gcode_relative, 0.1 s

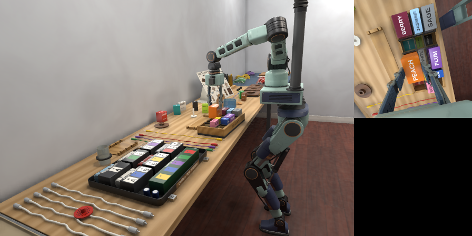R 339 258 899, 0 1 -100, -100 8 0, 51. Base. Camera -113 1588 1235, 46 -85 -28, -89 -46 -7

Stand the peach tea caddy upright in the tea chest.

G91 G1 X0.5 Y0.0 Z-3.7 A-0.2 B0.3 C-0.2 S45.3
